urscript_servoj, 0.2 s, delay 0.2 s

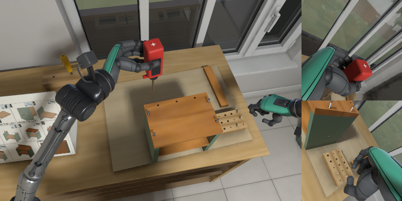R joints 78 50 -58 87 91 -73 -22, 568 -197 190, -1 0 -100, 60 80 0, 10, tips 17 29 106, 18 65 108, 7 43 74, -10 41 66, -21 39 59. L joints 77 65 -38 106 81 -48 92, 569 205 482, 38 -90 -23, -92 -39 1, 37, tips 15 -19 125, 21 -71 126, 4 -71 125, -12 -72 122, -27 -67 109. Torso joints 278. Base. Camera 206 174 880, 50 4 -87, 10 -100 1
servoj([1.3612, 0.8768, -1.0171, 1.5105, 1.5922, -1.2765, -0.3755]) # right
rq_move(230) # right
set_thumb([0.017, 0.029, 0.106]) # right
set_index([0.018, 0.065, 0.108]) # right
set_middle([0.007, 0.043, 0.074]) # right
set_ring([-0.010, 0.041, 0.066]) # right
set_little([-0.021, 0.039, 0.059]) # right
servoj([1.3487, 1.1418, -0.6602, 1.8460, 1.4188, -0.8424, 1.5981]) # left
rq_move(156) # left
set_thumb([0.015, -0.019, 0.125]) # left
set_index([0.021, -0.071, 0.126]) # left
set_middle([0.004, -0.071, 0.125]) # left
set_ring([-0.012, -0.072, 0.122]) # left
set_little([-0.027, -0.067, 0.109]) # left
set_torso([0.278])
set_base([0.000, 0.000, 0.0000])

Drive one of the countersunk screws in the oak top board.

servoj([1.3638, 0.8600, -1.0211, 1.4809, 1.5915, -1.2792, -0.3884]) # right
rq_move(229) # right
set_index([0.018, 0.064, 0.108]) # right
set_ring([-0.010, 0.040, 0.065]) # right
servoj([1.3528, 1.1241, -0.6678, 1.8239, 1.4153, -0.8452, 1.5870]) # left
rq_move(195) # left
set_thumb([0.016, -0.035, 0.122]) # left
set_index([0.021, -0.063, 0.124]) # left
set_middle([0.004, -0.066, 0.124]) # left
set_ring([-0.012, -0.070, 0.121]) # left
set_base([-0.039, 0.000, -0.0002])
